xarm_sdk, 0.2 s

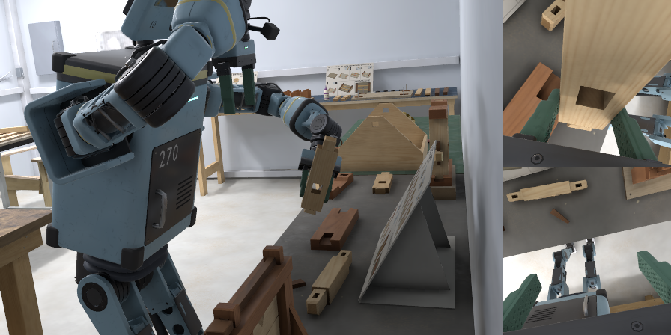R 329 -161 440, 0 0 -100, 0 -100 0, 110. L 365 240 136, -6 -66 -75, -92 -25 30, 55. Base. Camera 731 -1230 561, -34 92 -22, 94 32 -9
right.set_servo_cartesian([328.5, -160.6, 440.4, -179.8, -0.3, 0.1])
right.set_gripper_position(850)
left.set_servo_cartesian([365.1, 239.7, 136.4, 158.0, -36.5, -61.4])
left.set_gripper_position(427)
base.move(0.0, 0.0, 0.0)

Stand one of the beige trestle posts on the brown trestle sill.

right.set_servo_cartesian([328.8, -160.5, 440.1, -179.8, -0.3, 0.1])
left.set_servo_cartesian([383.0, 186.6, 114.0, 170.3, -50.1, -78.9])
left.set_gripper_position(332)
base.move(0.0, 0.2, 0.0)
